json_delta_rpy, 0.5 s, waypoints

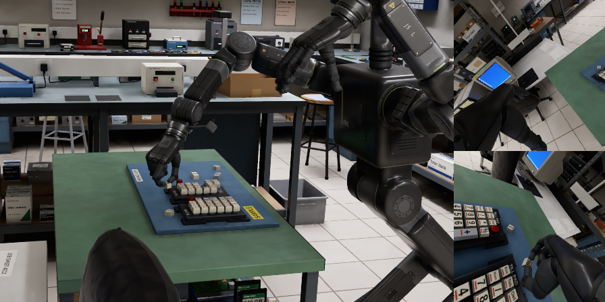R 605 -62 53, 0 -1 -100, 76 64 0, 5, tips 18 32 106, 18 60 108, 7 43 64, -10 41 58, -21 40 52. L 420 443 411, 0 0 -100, -100 0 0, 96, tips 15 12 123, 21 -106 124, 4 -106 125, -13 -107 122, -28 -104 102. Base. Camera 909 1575 589, -27 -93 -25, -96 27 4

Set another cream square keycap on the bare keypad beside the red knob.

{"right": {"position": {"x": -13.1, "y": -11.4, "z": 4.9}, "rotation": {"roll": 0.2, "pitch": 0.3, "yaw": -23.8}, "grip": 0.00, "thumb": {"thumb_x": 0.0, "thumb_y": 4.5, "thumb_z": -2.6}, "index": {"index_x": 1.3, "index_y": -6.7, "index_z": -3.4}, "middle": {"middle_x": 0.0, "middle_y": 1.0, "middle_z": -1.6}, "ring": {"ring_x": -1.0, "ring_y": 0.8, "ring_z": -0.8}, "little": {"little_x": 0.4, "little_y": 0.0, "little_z": -0.1}}, "left": {"position": {"x": -0.4, "y": -0.4, "z": 0.7}, "rotation": {"roll": 0.2, "pitch": 0.0, "yaw": 0.0}}, "base": {"forward": -0.1, "left": -0.1, "turn_left": -0.1}}
